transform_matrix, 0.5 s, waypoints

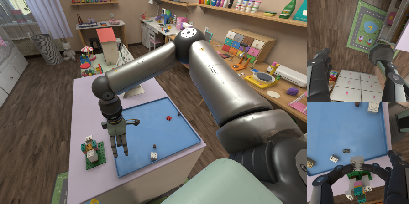R 476 -78 128, 0 0 -100, -93 37 0, 17, tips 0 -19 129, 23 77 145, 0 16 131, -23 78 145. L 422 557 331, 0 0 -100, 0 -100 0, 126, tips 0 76 145, 23 -74 147, 0 -74 147, -23 -74 147. Base. Head -32 43. Camera 125 -42 674, 62 -38 -69, -52 -85 0
right matrix: -0.373 -0.928 0.000 0.476 -0.928 0.373 0.004 -0.078 -0.004 0.002 -1.000 0.128; gripper: 0.017; thumb: 0.000 -0.019 0.129; index: 0.023 0.077 0.145; middle: 0.000 0.016 0.131; ring: -0.023 0.078 0.145
left matrix: 1.000 0.000 -0.003 0.422 0.000 -1.000 0.000 0.557 -0.003 0.000 -1.000 0.331; gripper: 0.126; thumb: 0.000 0.076 0.145; index: 0.023 -0.074 0.147; middle: 0.000 -0.074 0.147; ring: -0.023 -0.074 0.147
base: 0.000 0.000 0.000
head: -0.550 0.759

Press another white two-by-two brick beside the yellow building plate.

right matrix: -0.163 -0.987 0.001 0.496 -0.987 0.163 0.004 0.056 -0.004 0.000 -1.000 0.142; gripper: 0.002; thumb: 0.000 -0.012 0.126; middle: 0.000 0.005 0.125; ring: -0.023 0.079 0.145
left matrix: 1.000 0.000 -0.001 0.421 0.000 -1.000 -0.001 0.557 -0.001 0.001 -1.000 0.331
